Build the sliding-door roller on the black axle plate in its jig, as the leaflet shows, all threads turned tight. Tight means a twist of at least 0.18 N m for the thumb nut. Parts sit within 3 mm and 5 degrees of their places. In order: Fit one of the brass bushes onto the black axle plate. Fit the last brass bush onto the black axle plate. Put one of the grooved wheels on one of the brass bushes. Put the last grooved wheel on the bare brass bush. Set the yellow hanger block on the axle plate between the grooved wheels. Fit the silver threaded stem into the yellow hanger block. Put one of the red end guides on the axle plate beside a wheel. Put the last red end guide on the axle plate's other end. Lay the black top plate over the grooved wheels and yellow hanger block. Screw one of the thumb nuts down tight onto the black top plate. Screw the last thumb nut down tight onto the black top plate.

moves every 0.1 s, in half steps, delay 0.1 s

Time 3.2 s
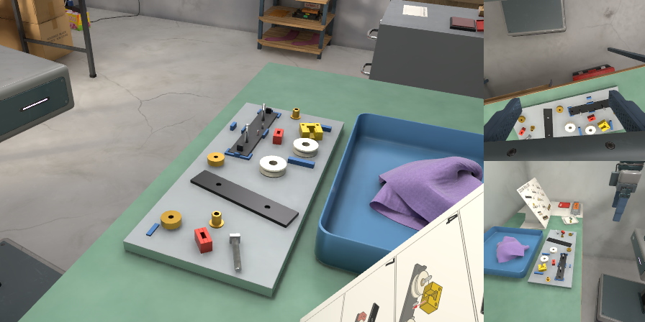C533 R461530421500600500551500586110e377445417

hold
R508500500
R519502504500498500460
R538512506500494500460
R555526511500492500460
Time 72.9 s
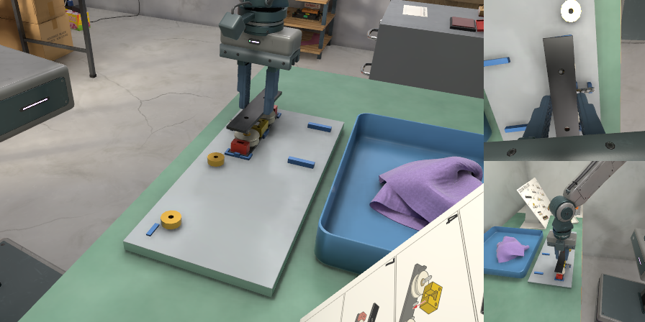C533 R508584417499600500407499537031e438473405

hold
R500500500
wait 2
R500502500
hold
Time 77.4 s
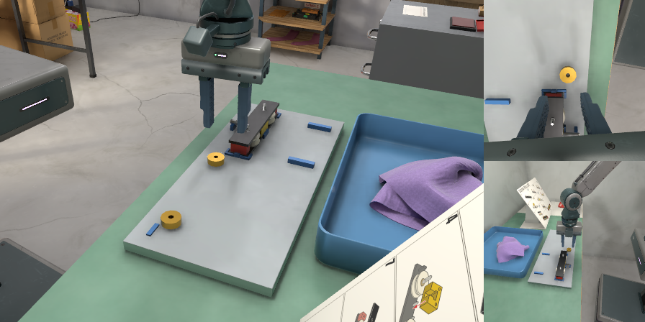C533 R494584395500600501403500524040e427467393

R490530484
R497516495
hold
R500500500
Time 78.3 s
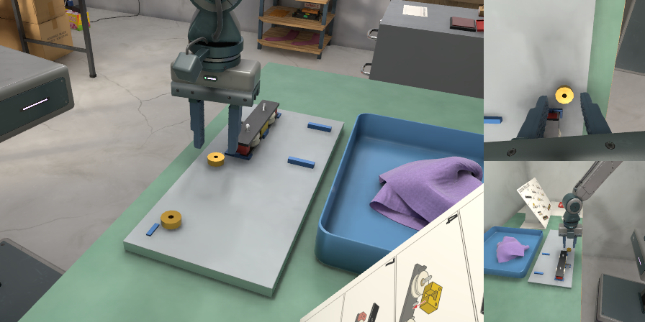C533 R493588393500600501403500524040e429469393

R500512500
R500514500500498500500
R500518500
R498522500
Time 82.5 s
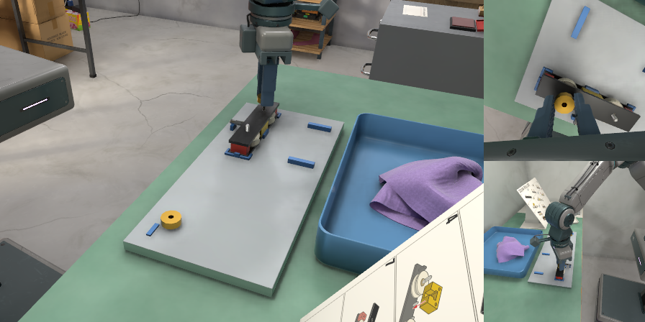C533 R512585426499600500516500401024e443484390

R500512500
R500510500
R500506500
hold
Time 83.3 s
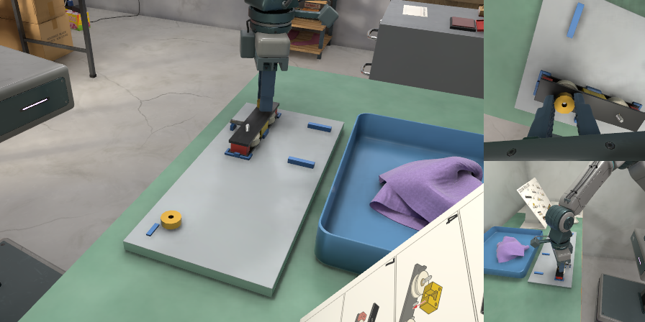C533 R511587426499600500493500400024e443484392

R498502500500606500500
R498502500500616500500
R498502500500616500500
R498502500500616500500
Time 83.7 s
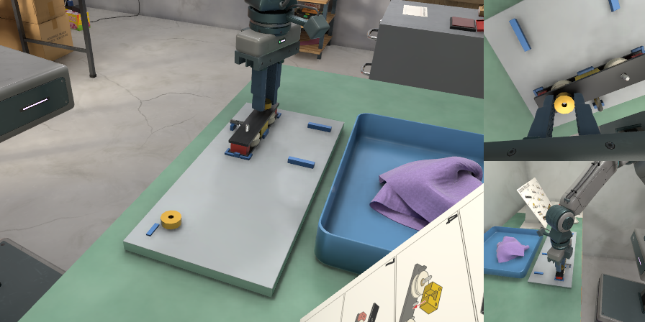C533 R511587426500600501422500437024e442480400

R498502500500616500500
R498502500500616500500
R498502500500616500500
R498502500500616500500
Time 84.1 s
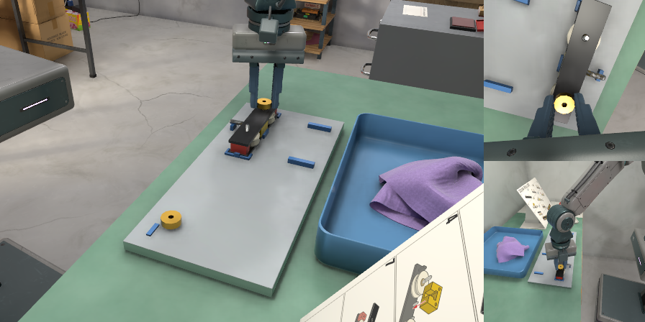C533 R511587426500600501400500508024e442477406

R500502500500618500500
R500502500500618502500
R500502500500616500500
R500502500498616500500
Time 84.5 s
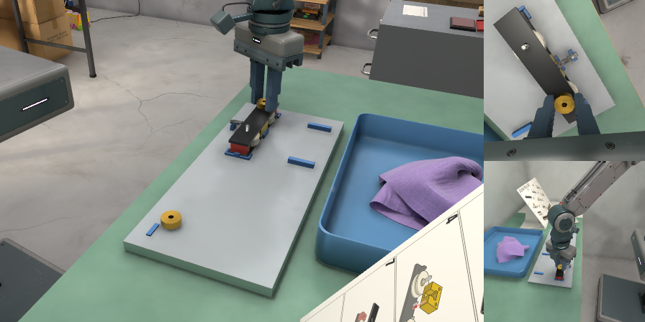C533 R511587426500600500451500587024e441475416

R500502500500616500500
R500502502500616500500e497500546
R500502502500616500500
R500502502500616500500
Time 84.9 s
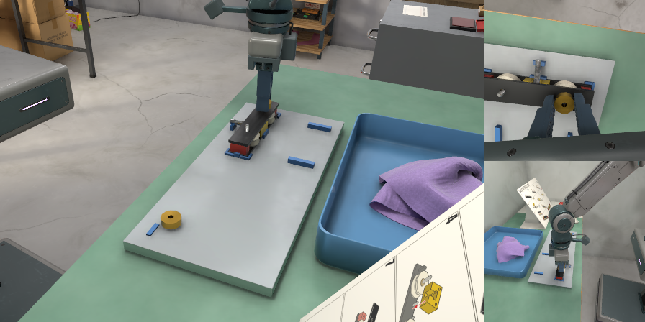C533 R511587426500600500525500597024e440475423

R500502500500616500500
R500502500500616500500
R500502500500616500500
R500502500500616500500
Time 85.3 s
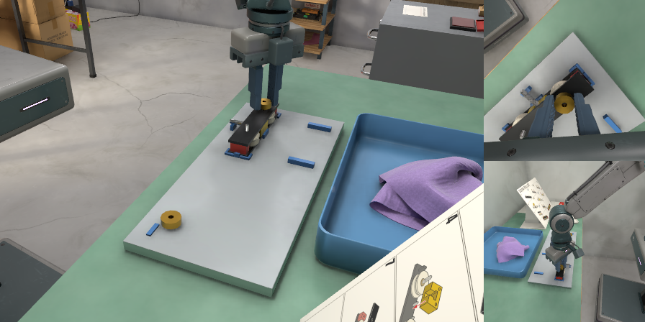C533 R511587426500600500594500534024e440477433

R500502500500616500500
R500502500500616500500
R500502500500616500500
R500502500500616500500
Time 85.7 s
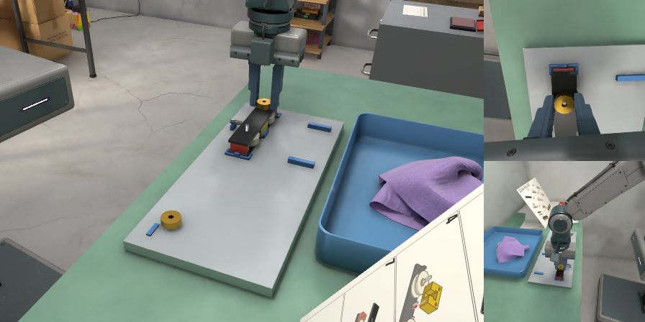C533 R511587426500600500587500450024e440479441

R500502500500616500500
R500502498500616500500e501522543
R500502498500614500500
R500502498500602500500
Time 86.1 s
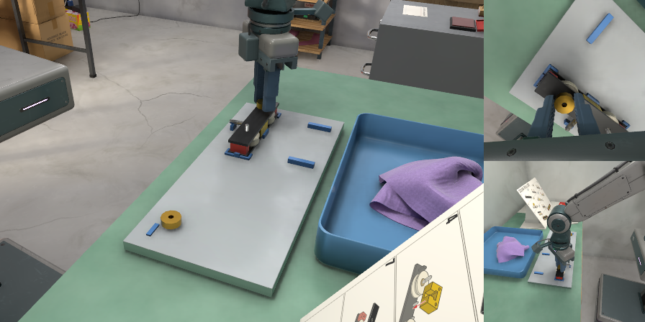C533 R511587426499600500518500402024e440483450

R500502500500582500500
R500502500500546500500
R500502500500516500500
hold
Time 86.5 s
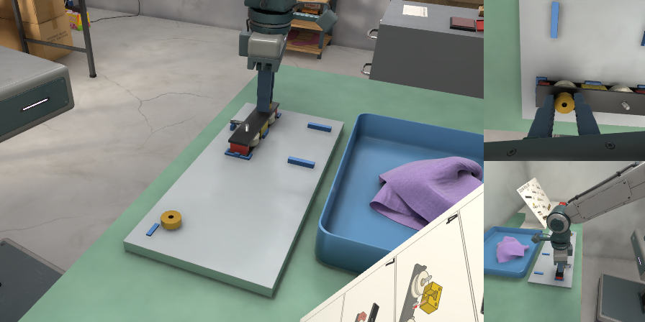C533 R511587426499600500479500402024e440485453

hold
R500502500500498500510
hold
hold
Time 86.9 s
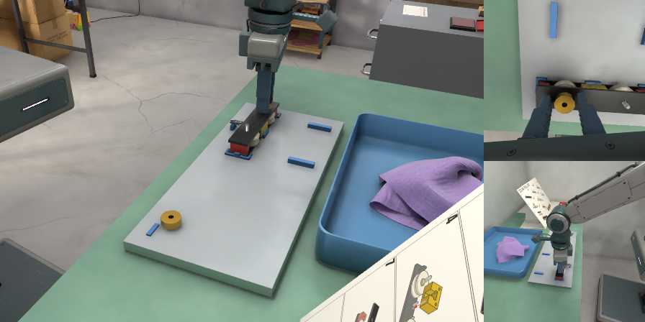C533 R511588426499600500480500402034e440485453

hold
R500498498500496500500
R500498500500470500500
R498498500500438500500
R498498500500410500500
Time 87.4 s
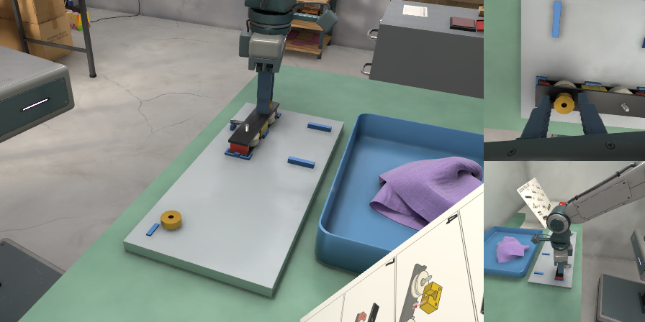C533 R511587426499600500495500400034e440484451

R500500498500392500500
R500500500500384500500
R500500500500382500500
R500498500502382500500
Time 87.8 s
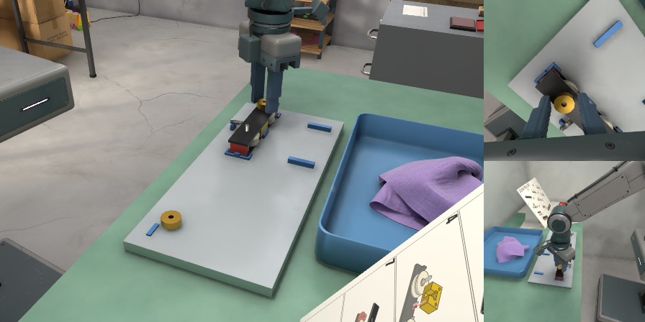C533 R511587426499600499560500420034e440481445

R500500500500382500500
R500500500500382500500
R498500500500382502500
R500498500500382500500
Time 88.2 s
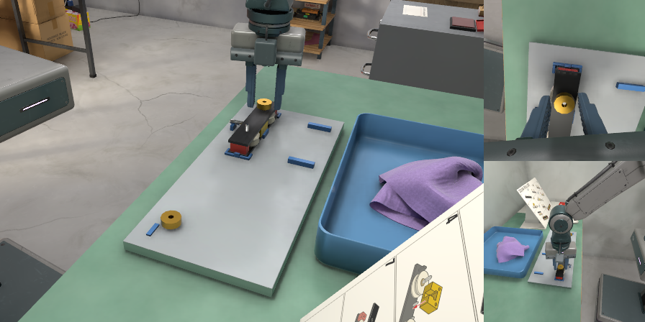C533 R511587426500600500600500507034e440477434

R500498500500382500500
R498500500500382500500
R500500498500382500500
R500500500500382500500
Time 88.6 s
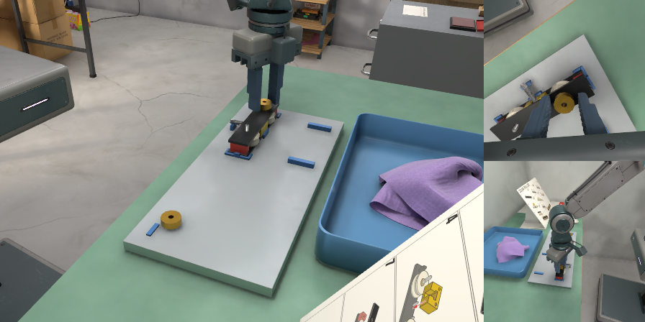C533 R511587426500600500567500574034e440476428

R500500500500382500500e504500469
R500500500500382502500
R500500500500382502500
R500500498500384500500
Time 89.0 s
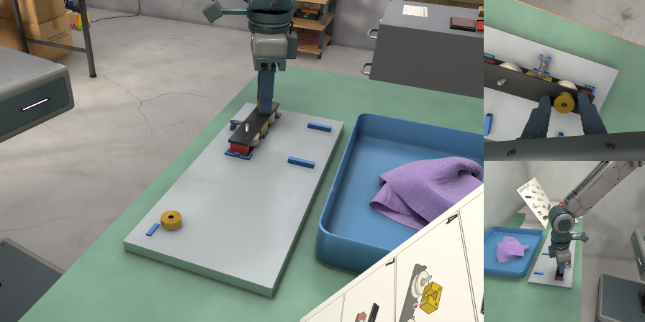C533 R511587426500600500474500597034e441476418

R500500498500384500500
R500500500500382500500
R500500500500382500500
R498500500500382500500
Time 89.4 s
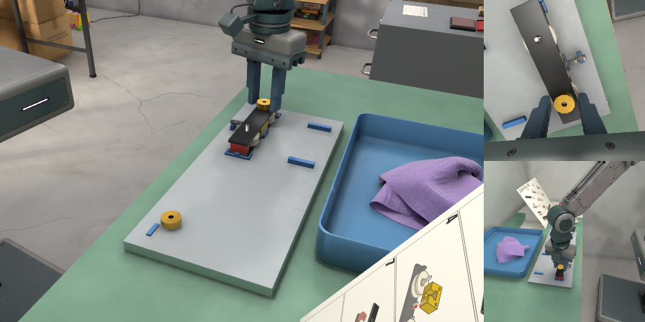C533 R511587426500600500409500542034e441477410

R498500500500382500500
R500502500500382500500
R500500498500382500500
R500500498500382500500
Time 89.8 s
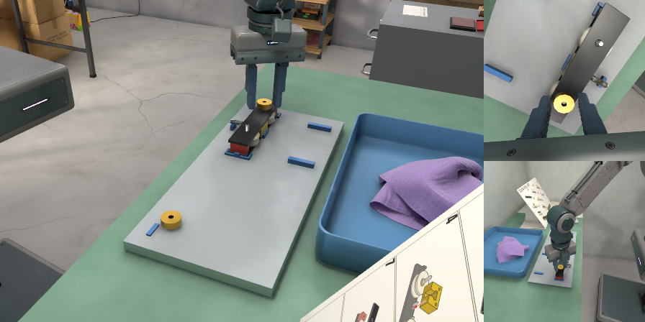C533 R511587426500600500410500456034e442479401

R500500500500386500500
R500500500500398500500
R500500500500418500500
R500500500500452500500
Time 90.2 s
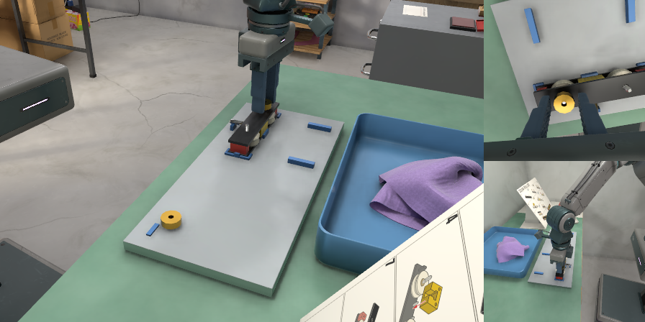C533 R511587426500600500469500405034e443482394

hold
hold
hold
R500500500500500500477
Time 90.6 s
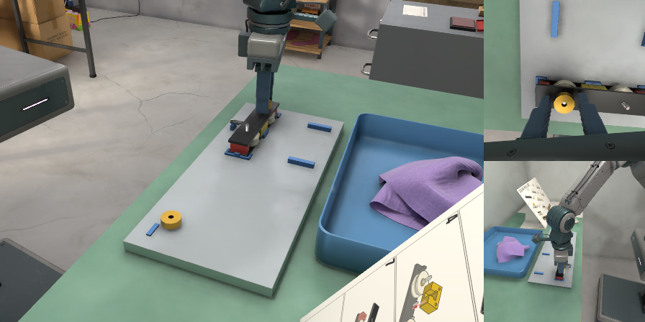C533 R511587426500600500482500402034e443483393

hold
hold
hold
R500500500500516500500
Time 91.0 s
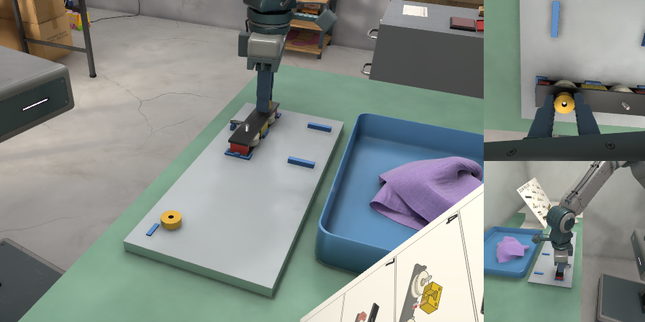C533 R511587426500600500482500402024e443483393

R500502500500546500500
R500502500500576500500
R500502500500600500500
R500502500500614500500
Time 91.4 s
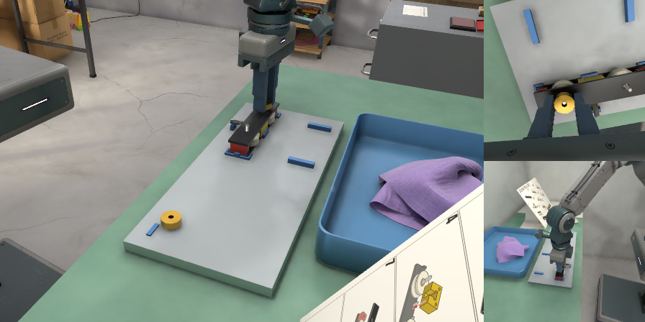C533 R511587426500600500436500423024e443481398

R500502500500618500500
R500502500500616500500
R500502500500616500500
R500502500500618500500
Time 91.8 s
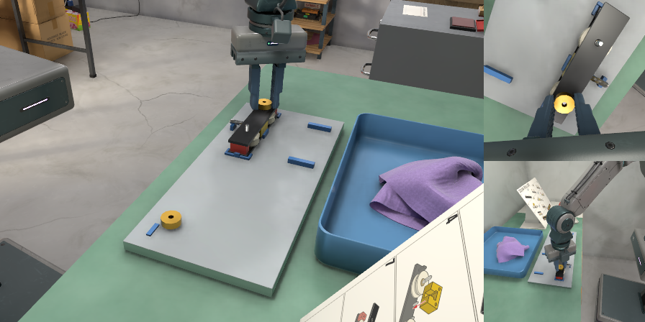C533 R511587426499600500400499500024e442478406

R500502500500618500500
R500502500500618500500
R500502500500618500500
R500502500500618500500
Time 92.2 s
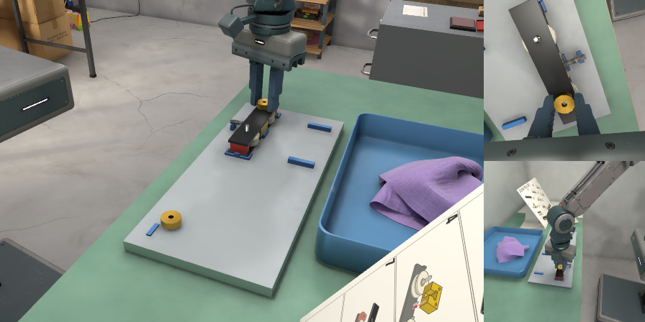C533 R511587426499600500436499577024e441476414

R500502500500618500500
R500502500500618500500e498498547
R500502500500618500500
R500502500500618500500
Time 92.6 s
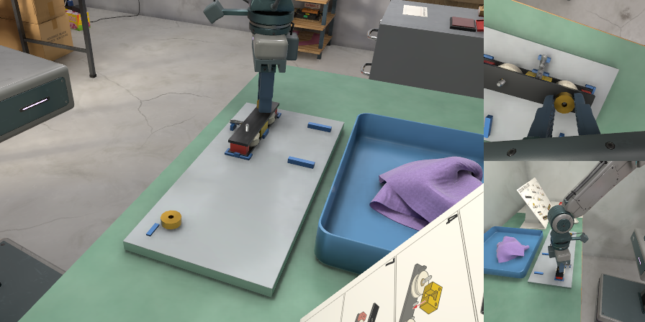C533 R511587426500600500519500598024e441476424

R500502500500616500500
R500502500498616500500
R500502500498618500500
R500502500500618500500
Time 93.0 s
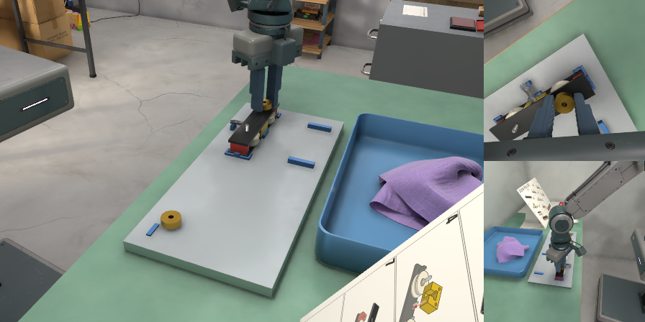C533 R511588426500600500588500548024e440477432

R500502500500618500500
R500502500500618500500
R500502500500618500500
R500502500500618500500
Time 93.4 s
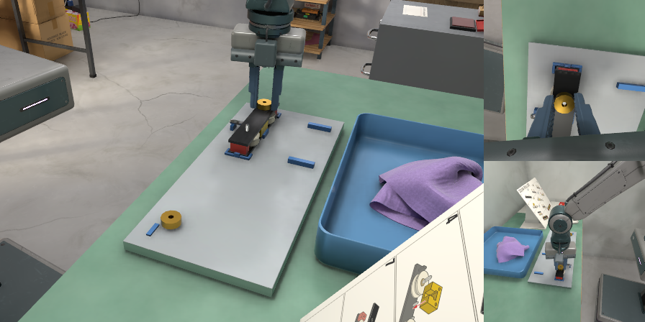C533 R511588426500600500596500473024e440478438

R500502500500616500500
R500502500500616500500
R500502500500618500500
R500502500500610500500
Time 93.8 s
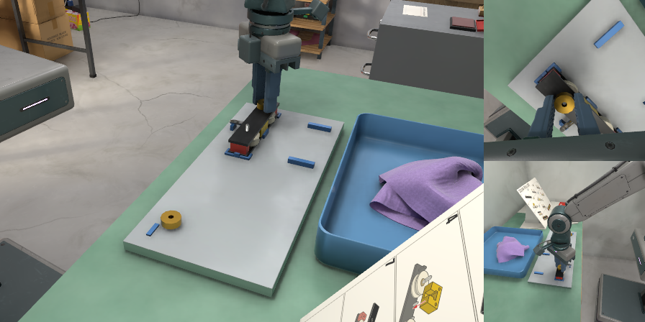C533 R511588426500600500531500405024e440482448

R500502500500594500500
R500502500500566500500
R500502500500530500500
Re502506508
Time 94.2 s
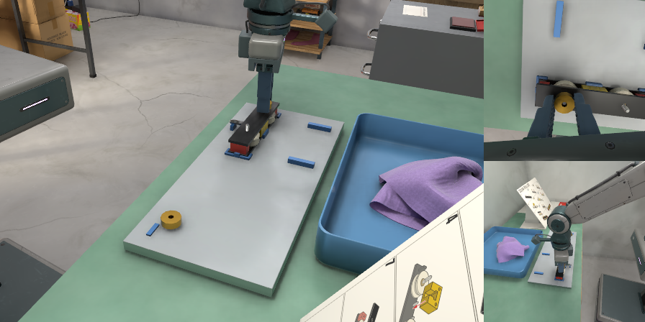C533 R511588426500600500482500402024e440485453

hold
hold
hold
R500502498500500502510
hold
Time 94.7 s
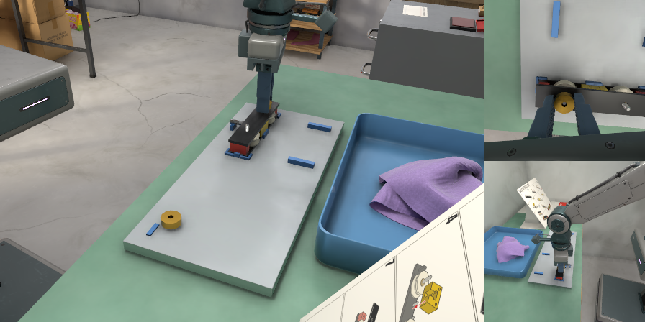C533 R511588426500600500482500402024e440485454

hold
hold
R500498500500482500500
R500496500500454500500
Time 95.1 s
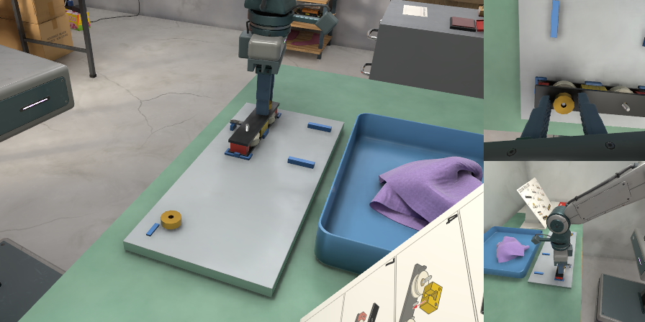C533 R511588426499600500483500401034e440485453

R500496500500424500500
R500498500500398500500
R500500500500386500500
R500500498502382500500
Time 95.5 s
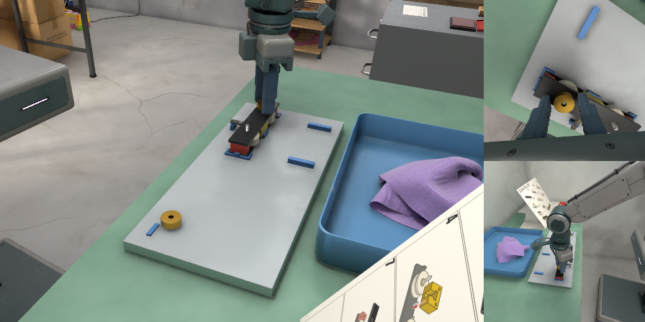C533 R511588426499600499534500406034e440482449

R498500500502380500500
R500498500500380500500
R500500500500382500500
R500500500500382500500
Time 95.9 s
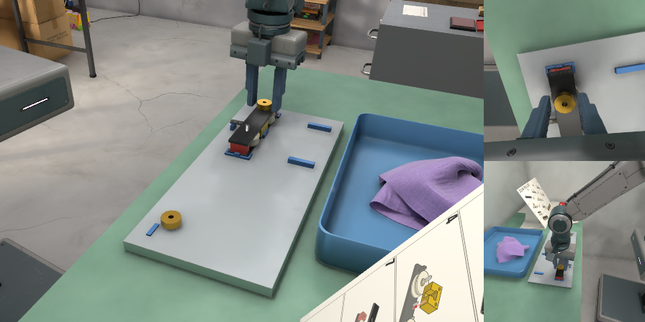C533 R511587426500600499597500477034e440478438

R500500500500382500500
R500498500500382500500
R498500500500382500500
R498500498500380500500
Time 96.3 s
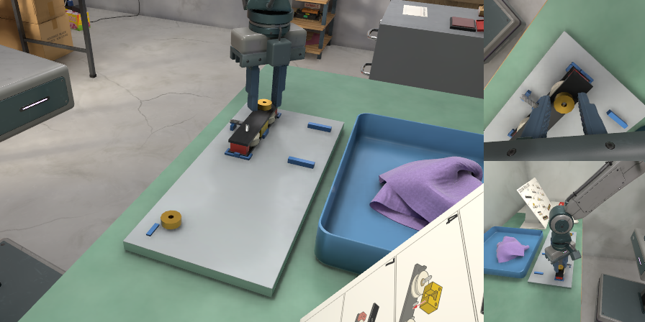C533 R511587426500600500586500552034e440476431

R500500500500380502500
R500500500500382502500
R500500500500382500500
R500498498500382500500
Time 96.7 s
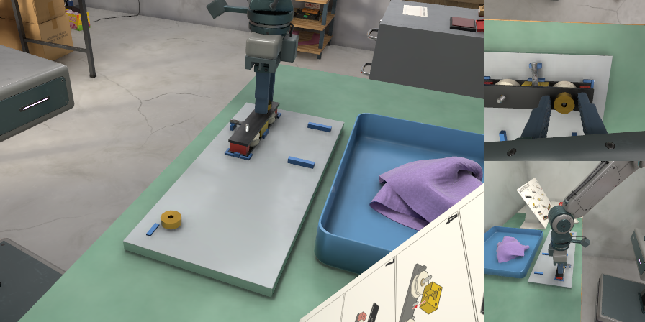C533 R511588426499600500513500599034e441476423

R500500498500382500500
R500502500500382500500e503504467
R500500500500380500500
R500500500500380500500
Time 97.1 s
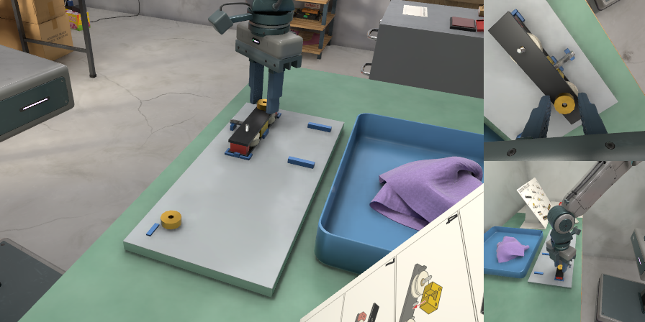C533 R511587426500600500424500565034e441476413

R500500498500382502500
R498500500500382502500
R500500500500382500500
R500500500500382500500
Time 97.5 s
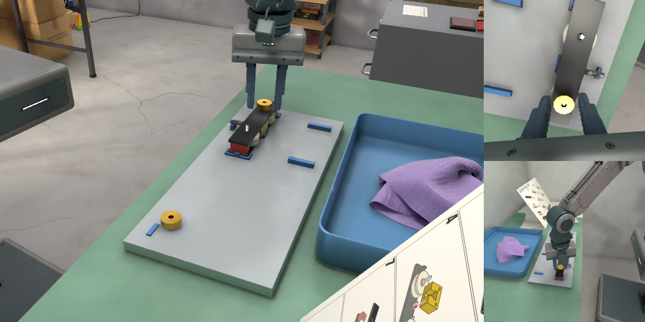C533 R511587426499600500402500482034e442478404

R500500500500382500500
R500500500502380500500
R500500498502380500500
R500500498500382500500
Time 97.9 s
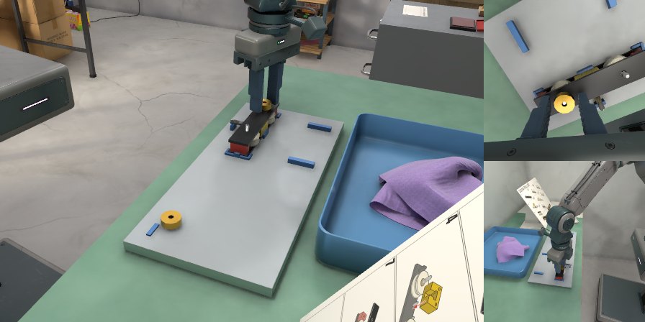C533 R511587427500600500443500418034e443481397

R500500500500390500500
R500500502500406500500
R500500500500434500500
R500500500500470500500
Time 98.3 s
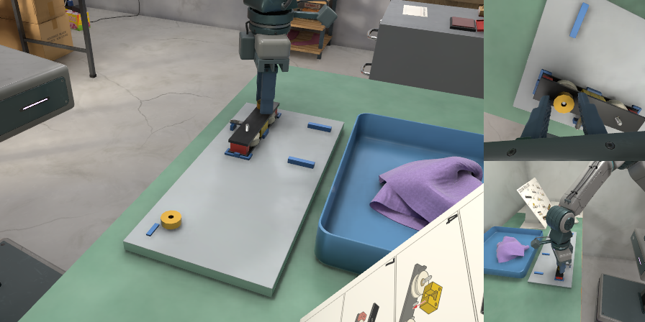C533 R511587426500600500519501402034e444485390

hold
R500500500500500500500
hold
R500500500500500500477
hold
